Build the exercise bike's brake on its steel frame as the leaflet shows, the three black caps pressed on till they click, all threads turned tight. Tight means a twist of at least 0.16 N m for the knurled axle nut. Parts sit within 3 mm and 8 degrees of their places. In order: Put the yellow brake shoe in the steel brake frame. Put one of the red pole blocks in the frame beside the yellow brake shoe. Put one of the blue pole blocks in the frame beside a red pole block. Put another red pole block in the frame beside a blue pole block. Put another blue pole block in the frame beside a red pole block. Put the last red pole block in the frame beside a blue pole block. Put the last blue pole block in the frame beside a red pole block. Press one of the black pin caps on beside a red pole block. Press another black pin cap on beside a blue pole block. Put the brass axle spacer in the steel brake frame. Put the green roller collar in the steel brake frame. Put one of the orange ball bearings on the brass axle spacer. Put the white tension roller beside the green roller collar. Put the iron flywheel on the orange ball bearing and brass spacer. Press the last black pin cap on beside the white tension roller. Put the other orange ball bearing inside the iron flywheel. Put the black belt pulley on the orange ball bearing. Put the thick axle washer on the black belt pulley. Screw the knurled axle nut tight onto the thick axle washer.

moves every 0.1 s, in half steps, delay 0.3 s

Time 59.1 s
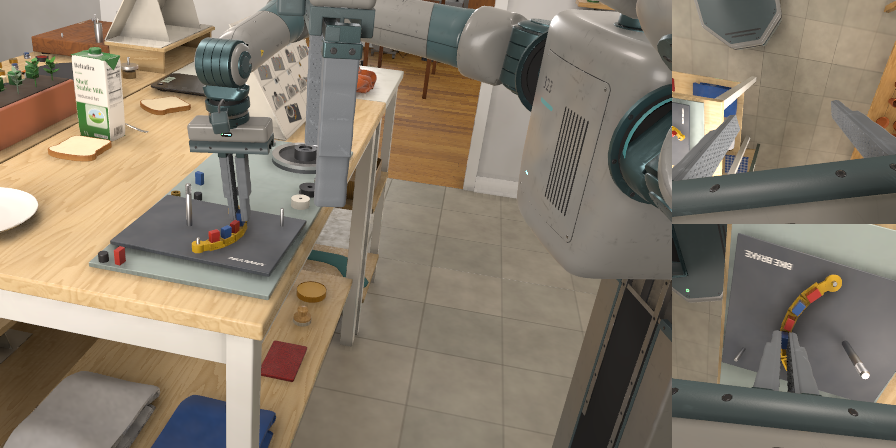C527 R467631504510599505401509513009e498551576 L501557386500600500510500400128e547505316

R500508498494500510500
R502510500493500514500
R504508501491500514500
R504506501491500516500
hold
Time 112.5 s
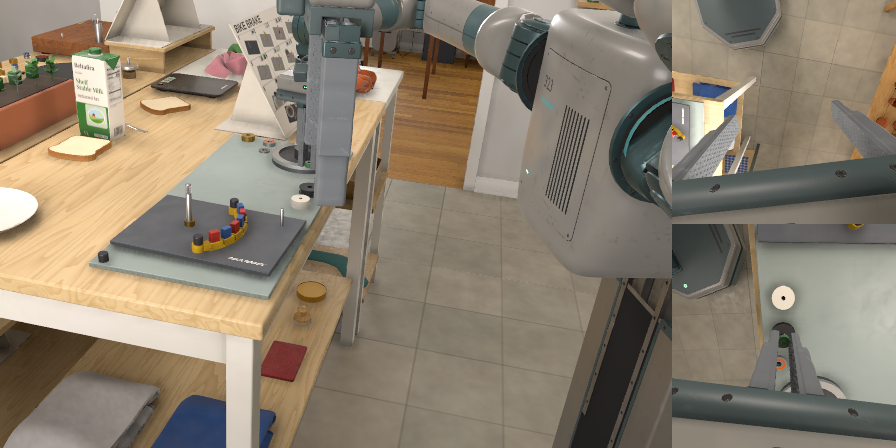C527 R494624550500600501408500538014e550553616 L501557386500600500510500400128e547505316

R469498359
R475512378
R482524410
R490528445
R496520472
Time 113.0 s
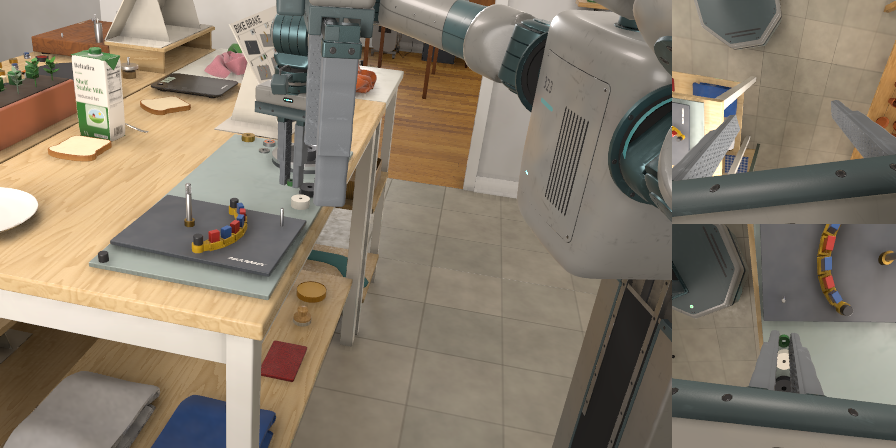C527 R487622521501600501407500538014e522548601 L501557386500600500510500400128e547505316

hold
hold
hold
hold
hold
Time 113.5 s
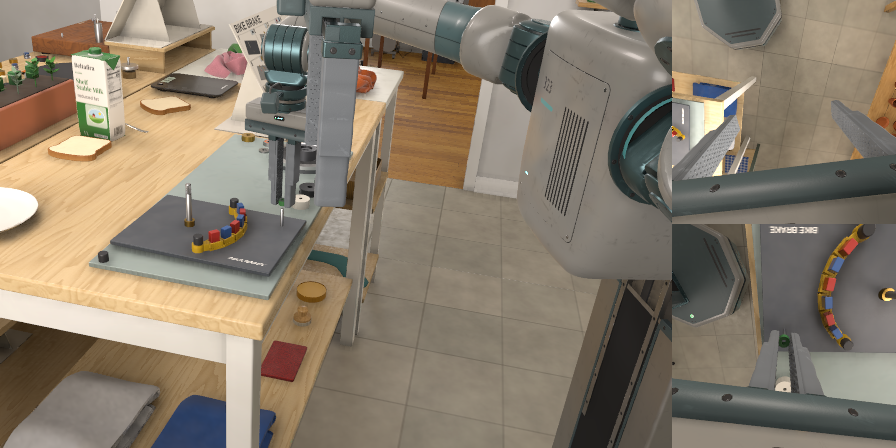C527 R485626512500600500407500538014e511550592 L501557386500600500510500400128e547505316

hold
R502498502
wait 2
R502500502
R500504502
R500510500
R500512500
R502514500
R502514500
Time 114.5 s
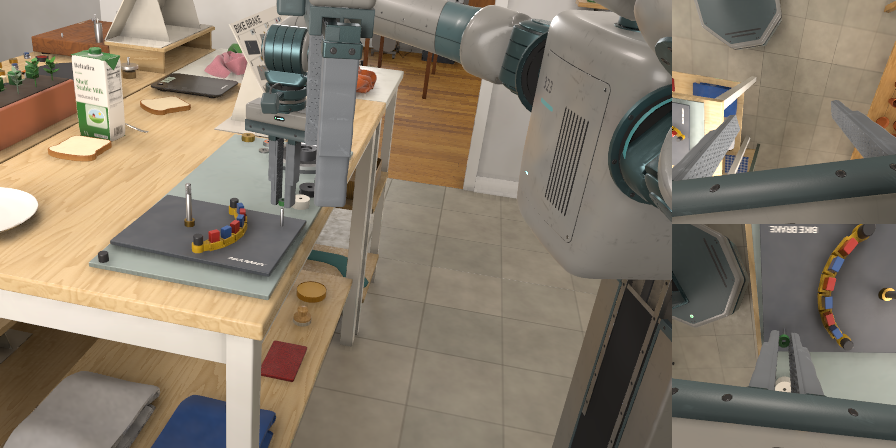C527 R485626512500600500407500538014e512550592 L501557386500600500510500400128e547505316

R502514500e498502500
R502514500
R502514500
R502514500
R502514500
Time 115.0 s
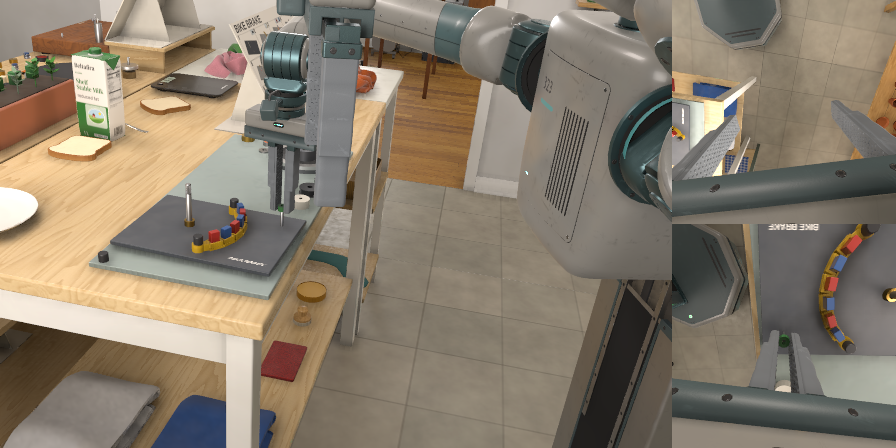C527 R485629512500600500407500538014e511551592 L501557386500600500510500400128e547505316

R502514500498500502500
R502514500
R502514502
R502514500
R502514500
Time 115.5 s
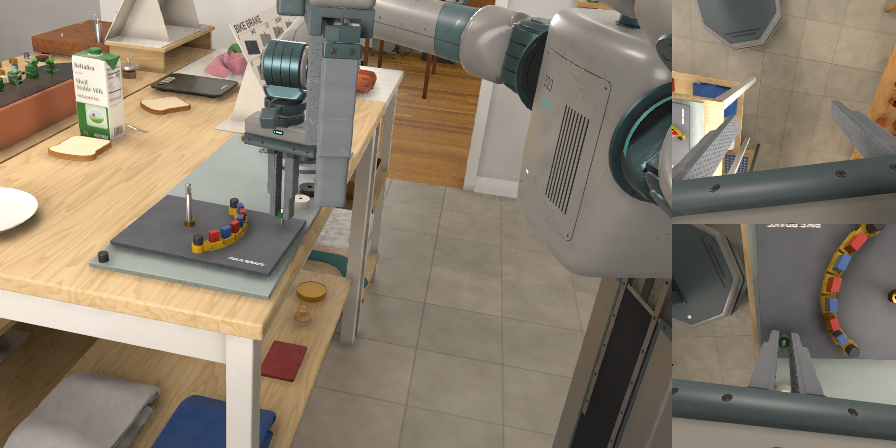C527 R485633512500600500407500538014e511552592 L501557386500600500510500400128e547505316

R502514500
R502512500
R502508500
hold
hold
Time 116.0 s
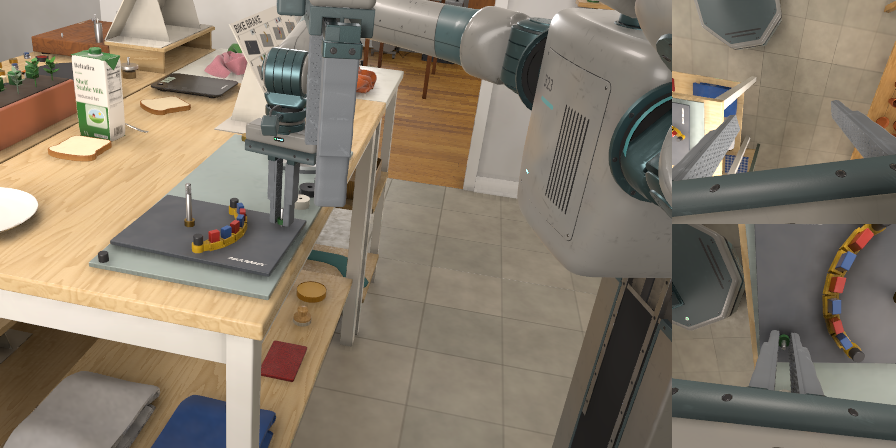C527 R485636512500600500407500538014e511554592 L501557386500600500510500400128e547505316

hold
R502500502500500500527
hold
hold
R502498500
